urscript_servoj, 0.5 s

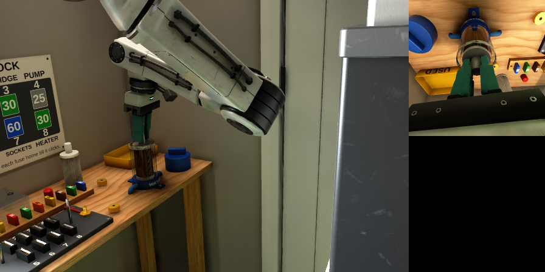R joints -49 -50 81 133 55 -101 -6, 526 -335 139, 17 2 -98, -9 100 0, 17. Torso joints 507. Base. Camera -60 367 405, 47 -83 -29, -88 -48 -5
servoj([-0.8555, -0.8711, 1.4207, 2.3252, 0.9673, -1.7646, -0.1083])
rq_move(210)
set_torso([0.507])
set_base([0.000, 0.000, 0.0000])

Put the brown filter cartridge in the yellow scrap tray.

servoj([-0.9093, -0.9229, 1.5515, 2.3865, 1.0918, -1.8404, -0.0370])
rq_move(255)
set_base([0.000, 0.000, 0.0001])
